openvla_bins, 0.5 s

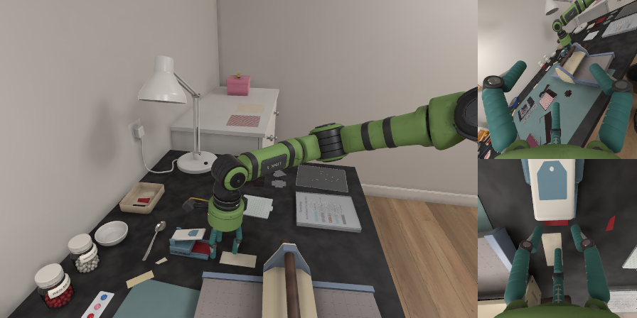R -42 226 695, -10 87 49, -31 -50 81, 52. L 312 238 187, -63 -30 71, 77 -15 62, 102. Camera 555, 0 -88 -48

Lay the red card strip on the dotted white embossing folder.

124 131 130 127 131 122 130 128 128 128 128 128 128 255
